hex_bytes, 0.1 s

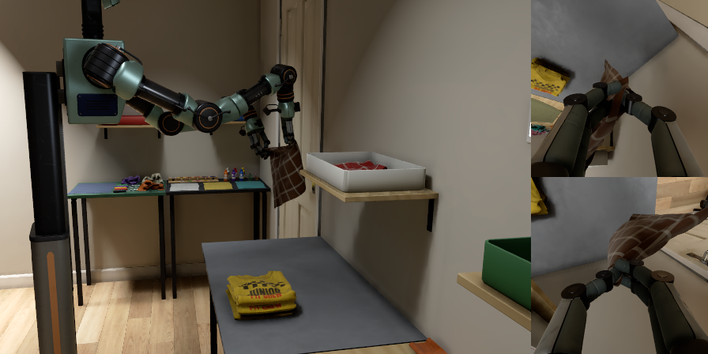R 88 171 1686, 12 96 26, -12 -25 96, 0, tips 0 -6 145, 12 2 146, -12 5 147. L -3 246 1892, 36 91 -23, 65 -7 75, 0, tips 0 5 146, 12 -6 148, -12 -4 147. Base. Camera 1413, 0 18 98, 100 -1 0

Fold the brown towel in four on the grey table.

8137C28457C9808765FFF8008008008008008008008008007AF81A77C7F484B80BFFF800800800800800800800800800800800800
